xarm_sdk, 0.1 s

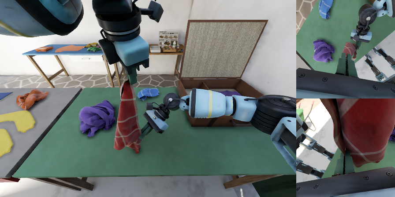R 396 31 950, -43 67 -61, 84 54 -1, 2. L 418 45 1234, 30 0 -95, -82 -51 -26, 3. Base. Head 0 41. Camera 169 0 1377, 75 0 -66, 0 -100 0
right.set_servo_cartesian([396.4, 31.4, 949.6, -179.5, -52.7, 122.2])
right.set_gripper_position(14)
left.set_servo_cartesian([417.9, 45.4, 1233.8, -164.8, -8.9, -60.5])
left.set_gripper_position(21)
base.move(0.0, 0.0, 0.0)
head.move(-0.1, 41.4)

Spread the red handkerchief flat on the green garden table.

right.set_servo_cartesian([396.4, 31.3, 950.6, -179.5, -52.8, 122.2])
right.set_gripper_position(0)
left.set_servo_cartesian([417.9, 45.4, 1233.9, -164.8, -8.8, -60.5])
left.set_gripper_position(44)
head.move(-0.1, 41.5)
